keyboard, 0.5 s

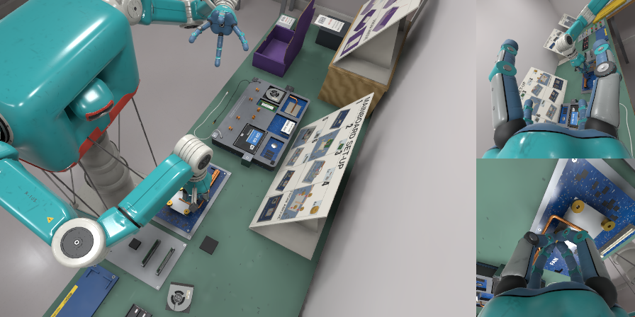R -54 823 406, 1 100 0, -72 0 69, 4, tips 0 -6 121, 10 0 121, 0 11 121, -9 0 121. L -9 551 728, -7 7 -100, -100 -5 7, 126, tips 0 73 123, 73 0 123, 0 -73 123, -73 0 123. Base. Camera 866, 6 84 54, 100 -8 0

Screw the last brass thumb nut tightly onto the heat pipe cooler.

R> r6 x4 thumb 0 -11 6 index 13 0 9 middle 0 12 9 ring -13 0 10
